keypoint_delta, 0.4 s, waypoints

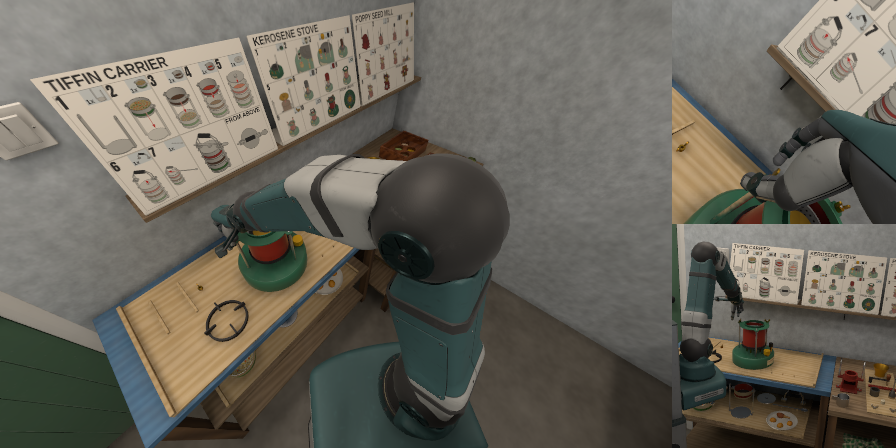R -282 510 407, -15 98 12, -76 -19 63, 16, tips 40 25 123, 21 68 125, 6 44 74. Base. Camera 773, 0 75 66, 100 0 0

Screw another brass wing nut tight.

R493499499510499510514502501t507500499i500500500m500500499 B500500500
